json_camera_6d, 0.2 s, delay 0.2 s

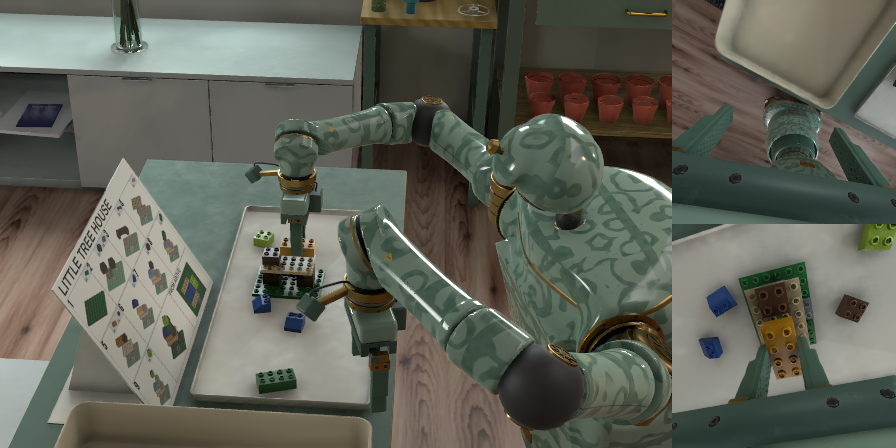R -70 36 2086, 0 85 52, 10 -52 85, 30. L 43 199 1491, 0 86 52, -18 -51 84, 110. Base. Camera 2002, 1 -86 -52
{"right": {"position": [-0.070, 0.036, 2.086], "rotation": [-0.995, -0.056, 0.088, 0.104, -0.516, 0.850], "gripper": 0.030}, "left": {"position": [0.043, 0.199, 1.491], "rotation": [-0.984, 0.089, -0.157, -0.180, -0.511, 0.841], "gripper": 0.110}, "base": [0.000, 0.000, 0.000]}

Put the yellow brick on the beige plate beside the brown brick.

{"right": {"position": [-0.072, 0.051, 2.095], "rotation": [-0.995, -0.060, 0.082, 0.102, -0.515, 0.851], "gripper": 0.000}, "left": {"position": [0.043, 0.199, 1.491], "rotation": [-0.984, 0.089, -0.157, -0.180, -0.511, 0.841], "gripper": 0.110}, "base": [0.000, 0.000, 0.000]}
